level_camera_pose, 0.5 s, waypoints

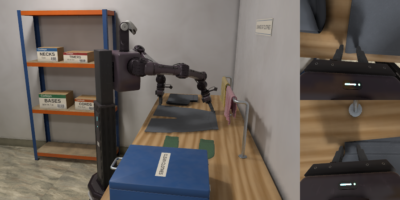R 493 640 2097, 41 91 -7, -18 0 -98, 40. L 91 646 2291, 0 100 0, -18 0 -98, 39. Base. Camera 674, 0 26 97, 100 0 0
R623660774541591493482500402040 L523661823500600500482500402039 B500500500

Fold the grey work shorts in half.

R623661775 L523663823500600500482500402039
